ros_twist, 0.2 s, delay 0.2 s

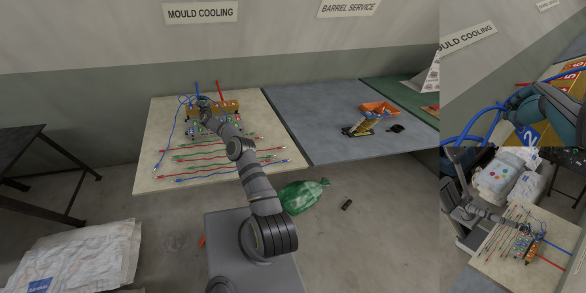R 812 156 152, 80 60 -11, 60 -80 1, 0, tips 13 33 104, 20 44 105, 5 48 104. Base. Head -9 52. Camera 13 146 674, 62 -9 -78, -15 -99 0

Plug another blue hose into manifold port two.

twist: {linear: {x: -0.194, y: -0.038, z: 0.021}, angular: {x: 0.00, y: 0.00, z: 0.00}}
gripper: {position: 0.026}
thumb: {thumb_x: 0.002, thumb_y: 0.004, thumb_z: -0.002}
index: {index_x: -0.002, index_y: 0.015, index_z: -0.005}
middle: {middle_x: 0.000, middle_y: 0.000, middle_z: 0.000}
cmd_vel: {linear: {x: 0.000, y: 0.000}, angular: {z: 0.00}}
head: {pan: 0.00, tilt: 0.00}
